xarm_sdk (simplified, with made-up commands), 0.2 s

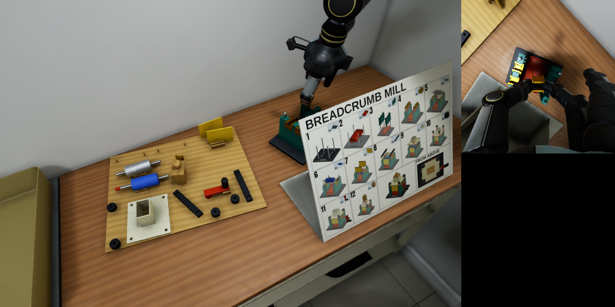R 707 -151 173, 17 7 -98, 55 -83 4, 9, tips 0 -19 175, 30 95 176, 0 14 177, -30 95 177. Base. Camera 220 311 653, 62 -25 -74, -45 -89 -8
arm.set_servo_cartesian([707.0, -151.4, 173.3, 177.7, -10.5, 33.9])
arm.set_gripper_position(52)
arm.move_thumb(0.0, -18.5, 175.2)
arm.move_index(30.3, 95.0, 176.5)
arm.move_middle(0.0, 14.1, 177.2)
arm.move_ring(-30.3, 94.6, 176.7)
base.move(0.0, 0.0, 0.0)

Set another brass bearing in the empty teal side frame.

arm.set_servo_cartesian([718.8, -181.6, 171.2, 177.2, -11.3, 22.0])
arm.set_gripper_position(0)
arm.move_thumb(0.0, 0.0, 167.5)
arm.move_index(30.3, 94.9, 176.6)
arm.move_middle(0.0, -12.6, 164.3)
arm.move_ring(-30.3, 94.5, 176.7)
